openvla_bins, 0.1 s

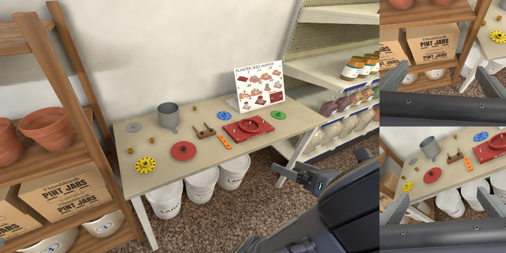R 293 118 505, -48 -18 86, 87 6 50, 110. L -458 251 342, -17 -8 98, 98 -8 17, 110. Base. Camera 1548, 0 -77 -64

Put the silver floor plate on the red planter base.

128 128 128 128 128 128 255 128 128 128 128 128 128 255 128 128 128
